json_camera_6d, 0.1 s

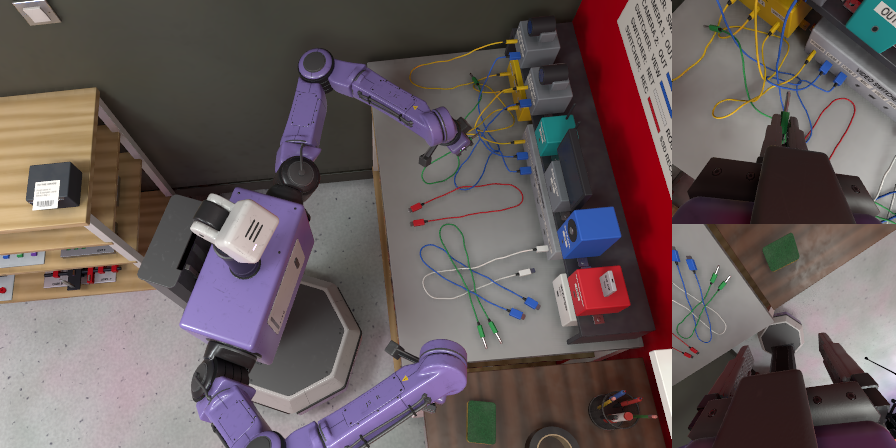R 190 311 1178, 7 35 93, -30 90 -32, 94. L 334 -216 1552, 49 4 87, 52 78 -33, 11. Base. Camera 1528, -7 -35 -93
{"right": {"position": [0.190, 0.311, 1.178], "rotation": [0.950, 0.263, -0.168, -0.305, 0.897, -0.319], "gripper": 0.094}, "left": {"position": [0.334, -0.216, 1.552], "rotation": [0.697, -0.618, -0.363, 0.525, 0.785, -0.330], "gripper": 0.011}, "base": [0.000, 0.000, 0.000]}

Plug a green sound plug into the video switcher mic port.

{"right": {"position": [0.191, 0.311, 1.178], "rotation": [0.950, 0.263, -0.168, -0.305, 0.897, -0.319], "gripper": 0.094}, "left": {"position": [0.380, -0.169, 1.542], "rotation": [0.781, -0.440, -0.444, 0.295, 0.886, -0.358], "gripper": 0.000}, "base": [0.000, 0.000, 0.000]}
